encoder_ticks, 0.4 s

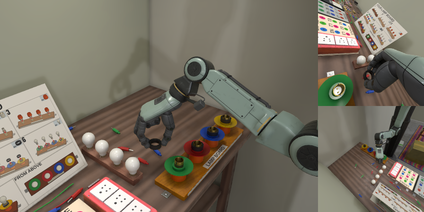R joints 26 7 104 26 -84 -44, 568 -124 959, 1 -1 -100, 93 36 1, 33, tips 20 28 149, 31 81 150, 8 81 150, -13 52 68. Torso joints 787. Base. Camera 347 495 1447, 28 -83 -48, -95 -32 1
2344,2128,3228,2346,1097,1551,33,20,28,149,31,81,150,8,81,150,-13,52,68,787,0,0,2048

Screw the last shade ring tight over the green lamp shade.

2372,2034,3371,2383,1006,1498,19,21,43,145,30,74,148,8,73,147,-13,52,68,787,0,0,2048
